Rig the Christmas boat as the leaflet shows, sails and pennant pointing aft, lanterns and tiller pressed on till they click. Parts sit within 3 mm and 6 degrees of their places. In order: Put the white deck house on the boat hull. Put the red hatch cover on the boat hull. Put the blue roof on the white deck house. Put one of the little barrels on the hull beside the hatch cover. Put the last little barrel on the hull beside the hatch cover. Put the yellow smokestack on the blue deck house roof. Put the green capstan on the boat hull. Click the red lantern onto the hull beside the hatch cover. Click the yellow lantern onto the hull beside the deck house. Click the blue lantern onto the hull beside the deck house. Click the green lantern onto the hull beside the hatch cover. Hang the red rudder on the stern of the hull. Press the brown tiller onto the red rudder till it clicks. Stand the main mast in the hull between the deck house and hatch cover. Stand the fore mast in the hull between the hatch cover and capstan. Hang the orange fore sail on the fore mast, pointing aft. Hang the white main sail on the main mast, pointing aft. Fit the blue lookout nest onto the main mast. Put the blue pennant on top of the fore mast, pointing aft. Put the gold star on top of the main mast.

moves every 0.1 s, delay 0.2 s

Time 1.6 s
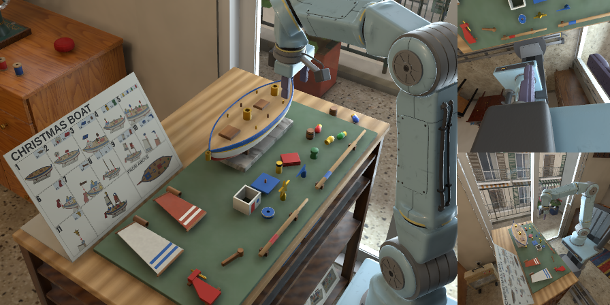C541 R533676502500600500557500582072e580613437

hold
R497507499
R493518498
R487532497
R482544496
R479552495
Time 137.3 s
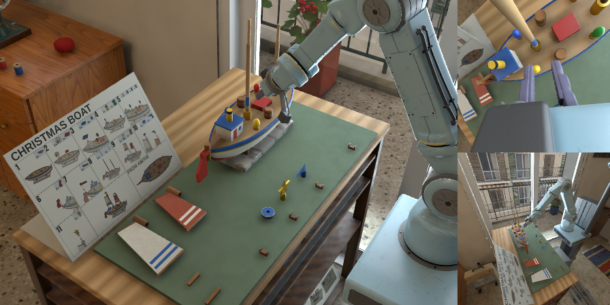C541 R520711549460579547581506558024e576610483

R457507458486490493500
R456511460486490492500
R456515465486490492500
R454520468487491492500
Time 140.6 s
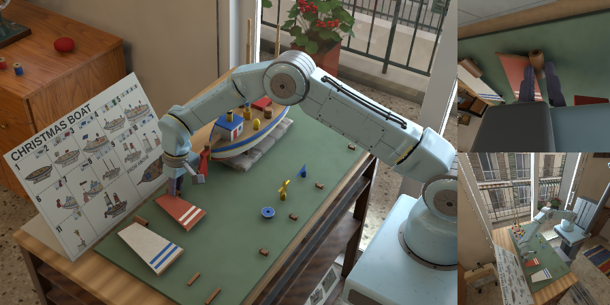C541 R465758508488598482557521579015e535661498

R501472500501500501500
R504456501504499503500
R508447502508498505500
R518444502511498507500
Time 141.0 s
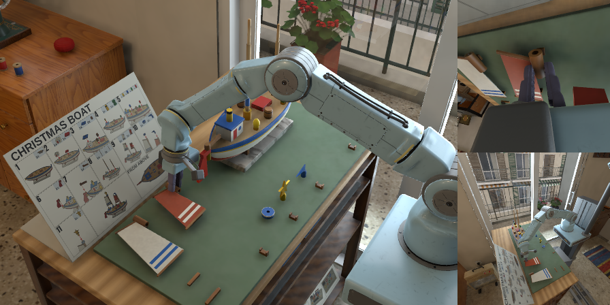C541 R465752508488598483557521579015e537657498

R527446502512498508500
R530447503513497510500
R531449503514497511500
R531450503514498513500
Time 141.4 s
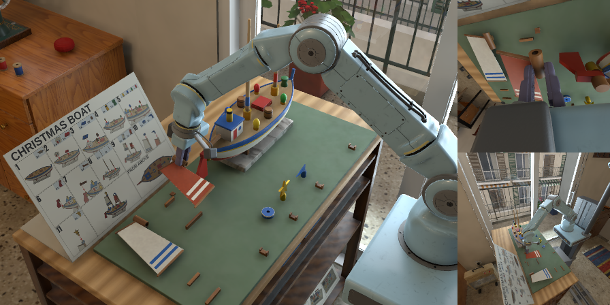C541 R472729509478597497553515584015e549634490

R531450503513498514500
R530450503513497515500
R530451503513497517500
R530454505512498517500
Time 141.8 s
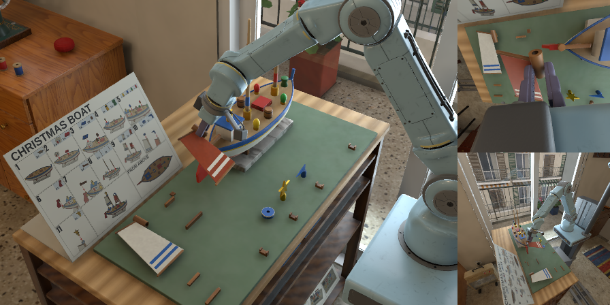C541 R486706511459590515547507588015e569613480

R531458509511499516500
R527467510508500513500
R522477511506501510500
R520481512505501509500
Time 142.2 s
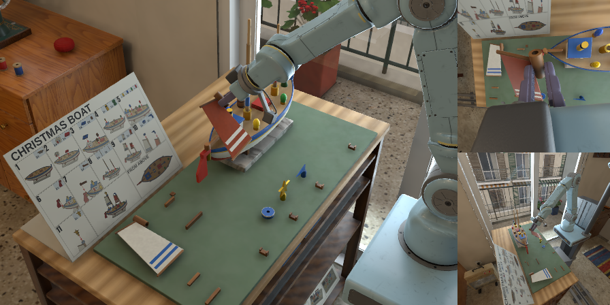C541 R499686513437572529543501590015e592601471

R523481515505501510500e523495493
R532479524506503512500e523495488
R540480531507504514500
R542487536506505513500
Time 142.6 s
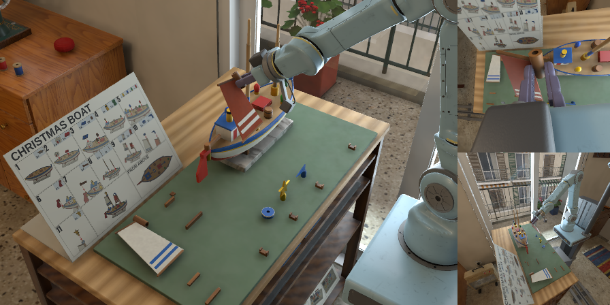C541 R509677519428560536545500589015e603598469

R538493539505505511500
R536496543504505511500
R534497547503504511500
R528497550504503510500
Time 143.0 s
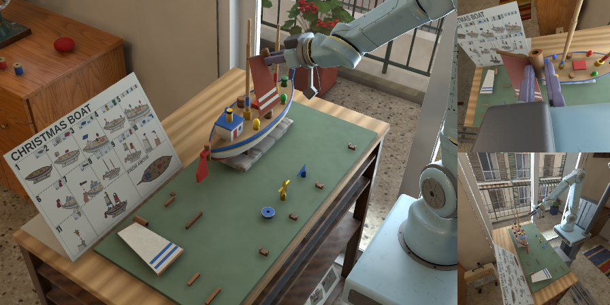C541 R526671534421542545551502586015e610597466

R521497551504501510500
R513496551505499510500
R505496551506497510500
R497495553508495510500
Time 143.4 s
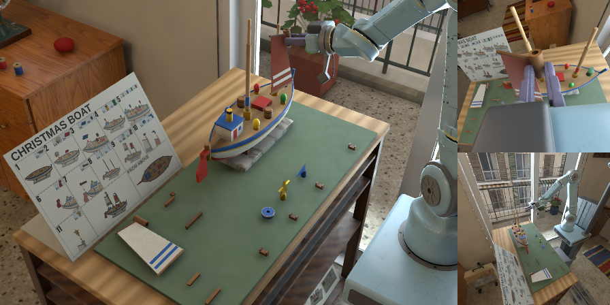C541 R538669555418526550553506584015e610599479

R492495554509493510500
R490499549509493508500
R491506538507494506500
R494515522502495504500
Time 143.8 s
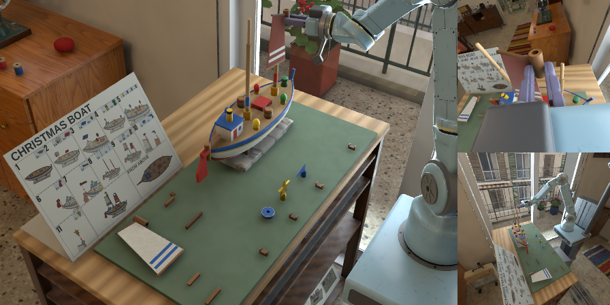C541 R537667579411508545546504589015e610608501

R497519509
R499512502500499500500
hold
hold
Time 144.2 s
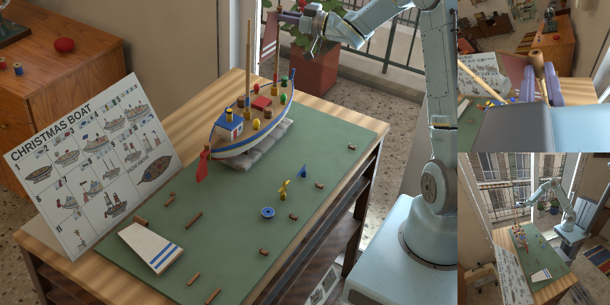C541 R535672590408500539539501592015e609617516

hold
R500500500500497501500
R501502499500494501500
R502505500500495501500
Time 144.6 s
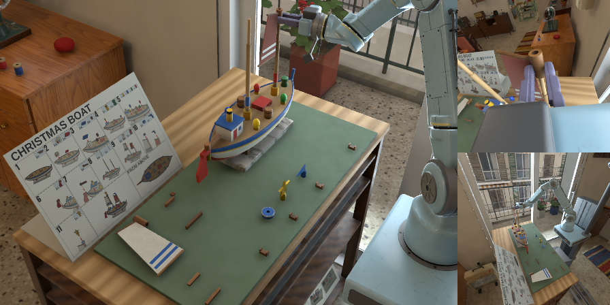C541 R535673590408500538538501592015e609618516

R501505499
R499505500
R499505500
R500506500
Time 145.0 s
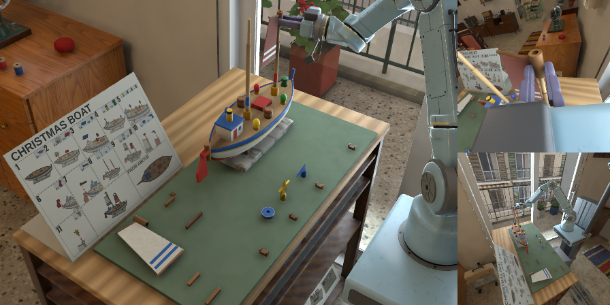C541 R535675590406499533533502594015e610620519

R500506500
R500506500
R500505500
R500505500
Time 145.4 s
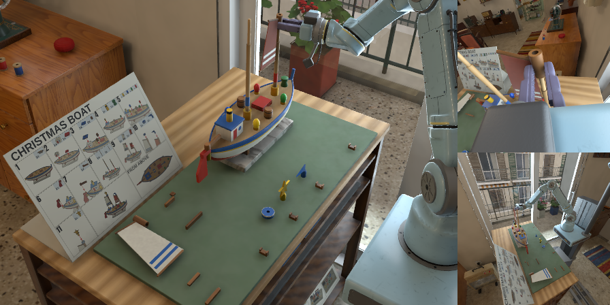C541 R535678590406499533533502594015e610621520

R500505500
R500506500
R500506500
R500506500
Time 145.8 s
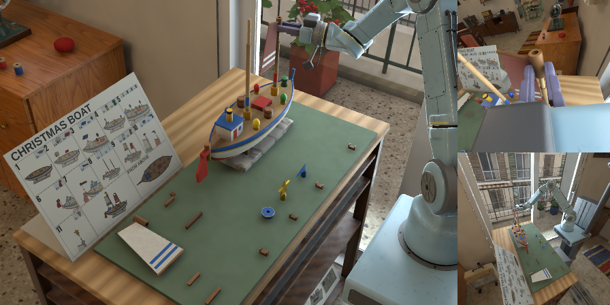C541 R535680590406499533533502594015e610622522

R500506500
R500505500
R500505500
R500505500
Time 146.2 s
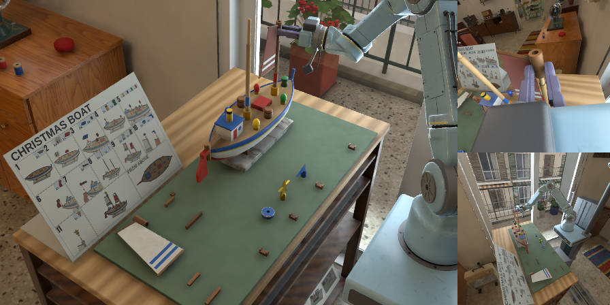C541 R535682590406499533533502594015e610623523

R500506500
R500506500
R500506500
R500505500
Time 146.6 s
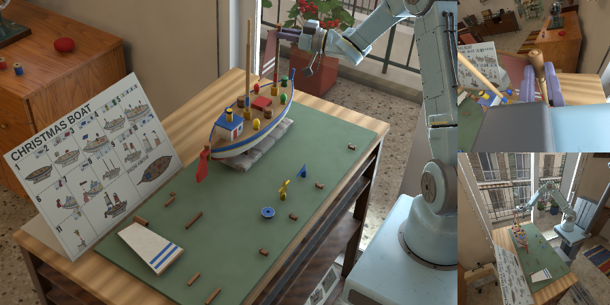C541 R535685590406499533533502594015e610625524

R500505500
R500505500
R500506500
hold
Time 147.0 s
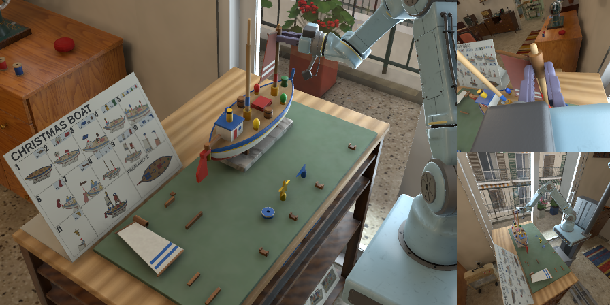C541 R535687590406499533533502594015e609626526

R500500500
hold
hold
hold
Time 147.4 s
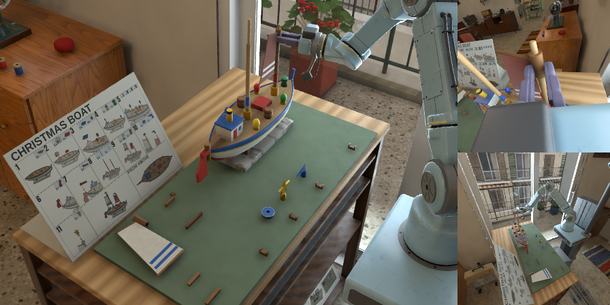C541 R535688590406499533533501594015e609627526

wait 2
R499500501500500500511
hold
R499500499
R501500496
R511498493
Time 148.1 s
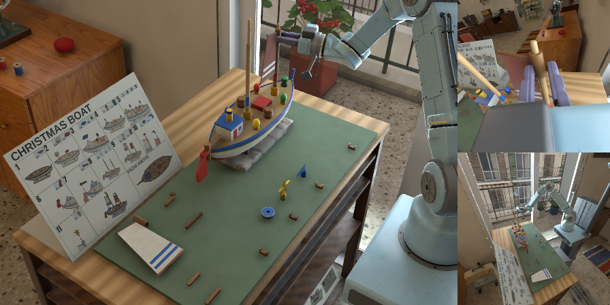C541 R535688590406499533533502594024e609627526

R522497489500500499500
R523500481498500497500
R514506473497500496500
R498513465496500494500
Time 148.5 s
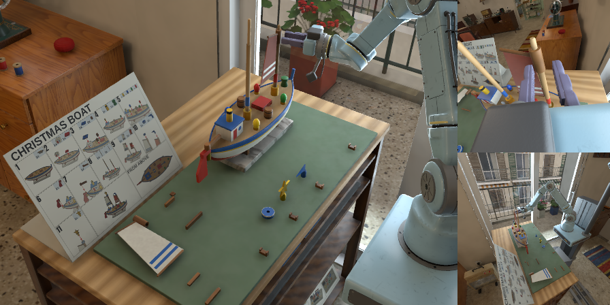C541 R540687587406500533533501594026e612624524

R484519459494500491500
R473523455493499490500
R470525453492499489500
R469525454491500488500
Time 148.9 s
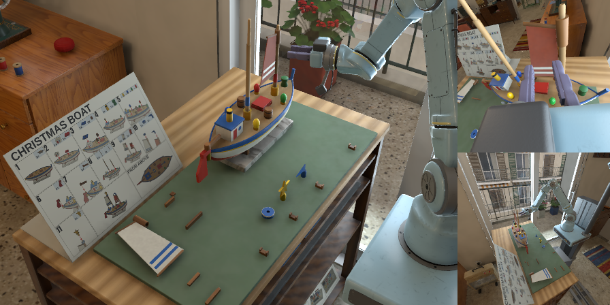C541 R540692572406511533534504594026e610618517

R467524454491500487500
R466524457491500487500
R465525458490500487500
R466524460490500487500
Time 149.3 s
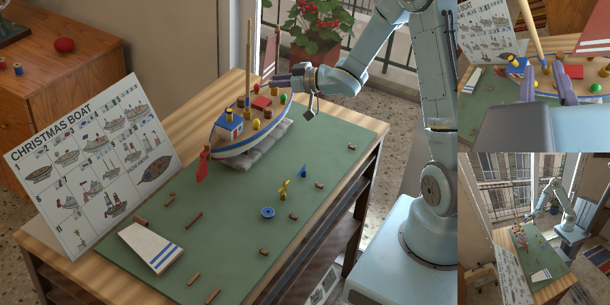C541 R527703552410531530535510593026e599615510

R465524459490499487500
R463523459489499486500
R463523460489500486500
R465522462490500487500
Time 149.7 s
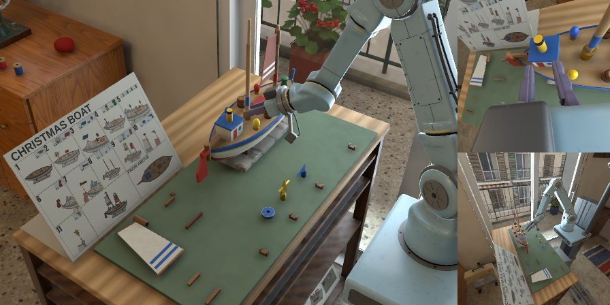C541 R512714534418552523537517591026e586615503

R464522462489500487500
R462522462488500487500
R461521462489500488500
R459520463489500488500
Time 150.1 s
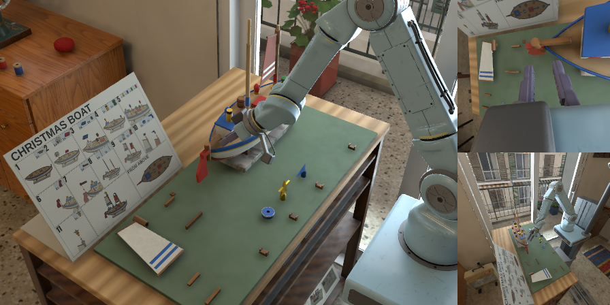C541 R496724516430571513541524588026e573619498

R458518465489500489500
R455516468489500489500
R452515470490500490500
R449514471490500490500
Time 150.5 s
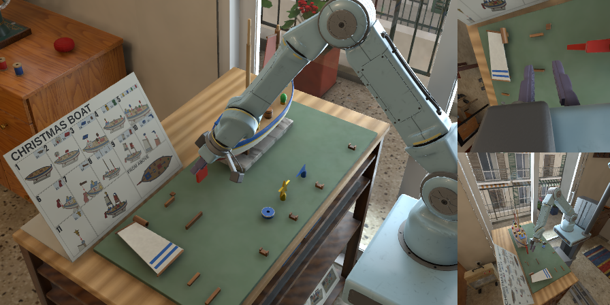C541 R478733500444583499546531583026e559628497

R450514473491500491500
R455516477492500493500
R463519481493500494500e472544497
R478522490495500496500
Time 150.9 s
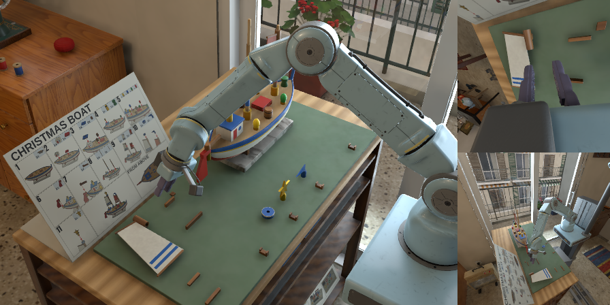C541 R456739487458590486551536578026e543644496

R491522497497500498500
R498514499
R500505500
hold
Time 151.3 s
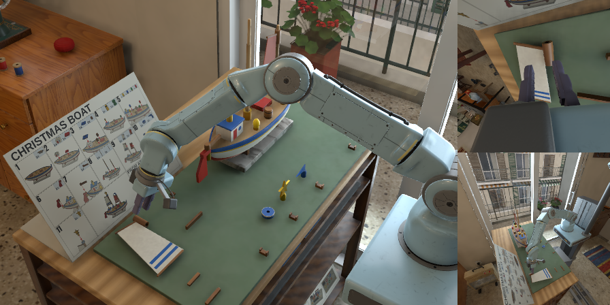C541 R445748481464591479553538575026e534660495

hold
R500506501500501500500
R500513501
R500516500
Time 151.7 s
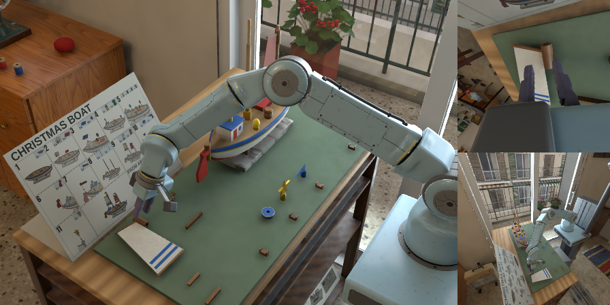C541 R445750481464591479553539575026e534661495

R500514500
R501510501
R501508501
R501504501
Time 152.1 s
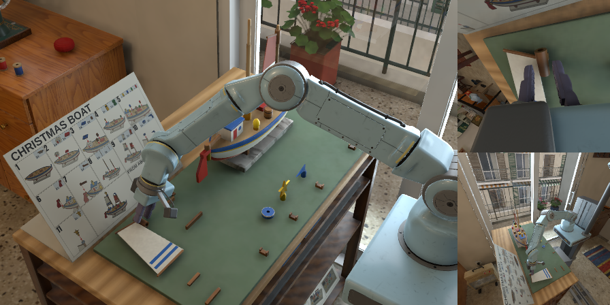C541 R445756481464591479554539575026e532664495

hold
hold
R500500500500500499482
hold
